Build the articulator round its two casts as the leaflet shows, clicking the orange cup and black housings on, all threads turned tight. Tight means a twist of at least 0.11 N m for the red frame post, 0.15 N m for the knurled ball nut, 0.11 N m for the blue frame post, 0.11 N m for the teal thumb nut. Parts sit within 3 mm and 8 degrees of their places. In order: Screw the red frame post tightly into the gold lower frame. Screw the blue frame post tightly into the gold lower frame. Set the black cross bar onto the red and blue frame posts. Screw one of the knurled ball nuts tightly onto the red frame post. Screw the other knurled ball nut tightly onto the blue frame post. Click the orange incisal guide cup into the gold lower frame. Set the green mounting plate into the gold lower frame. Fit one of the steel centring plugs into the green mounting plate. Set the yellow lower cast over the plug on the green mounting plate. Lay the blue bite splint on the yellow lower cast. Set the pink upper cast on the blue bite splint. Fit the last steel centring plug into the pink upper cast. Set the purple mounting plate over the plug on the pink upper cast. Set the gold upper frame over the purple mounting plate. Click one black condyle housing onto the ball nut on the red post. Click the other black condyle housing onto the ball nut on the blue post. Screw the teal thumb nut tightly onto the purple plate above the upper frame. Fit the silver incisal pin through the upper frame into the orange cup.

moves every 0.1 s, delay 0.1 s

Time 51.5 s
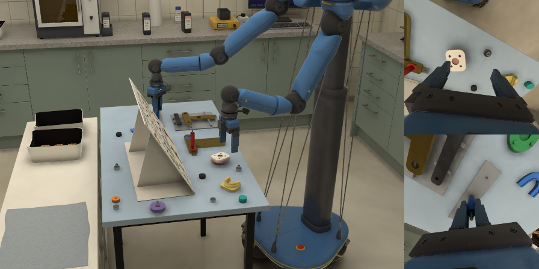C525 R445755864500600499443500418019e523685873 L528744738500600500542500409094e600706768

R501483499
R504481496500496500500
R507484490500491500500
R512490482500485500500
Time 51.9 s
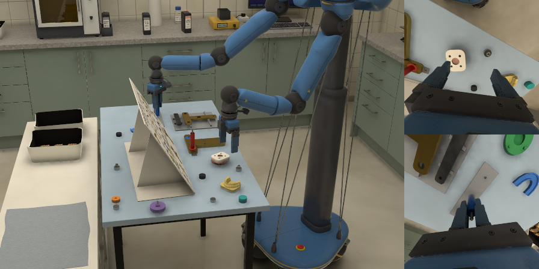C525 R445748863500600499447499415019e525687872 L528744738500600500542500409094e600706768

R518496475500478500500
R523498467500471500500
R527499461500467499500
R529499457500464499500
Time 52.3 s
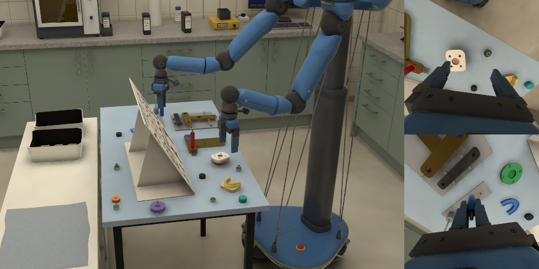C525 R454747850500600500482499402019e533693867 L528744738500600500542500409094e600706768

R530498456500462500500
R531498456500461500500
R531499456500461500500
R530499456500462499500
